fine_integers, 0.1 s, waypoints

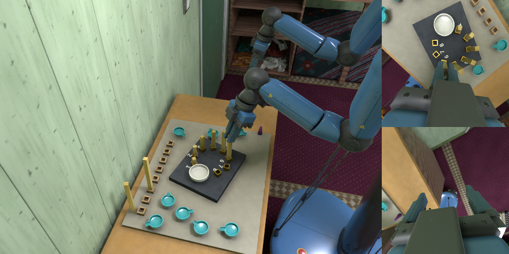R 523 -200 153, 17 0 -98, 0 -100 0, 94. L 445 270 154, 21 27 -94, 78 -62 0, 12. Camera 175 1003 935, 36 -63 -69, -88 -47 -3
52306,-20038,15343,-31264,-57,-2743,9400,44490,27023,15377,-26548,-12815,-4720,1242

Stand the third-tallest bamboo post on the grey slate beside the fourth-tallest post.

52387,-20027,15377,-31264,-57,-2737,9400,44515,27032,15244,-26570,-12820,-4685,2241
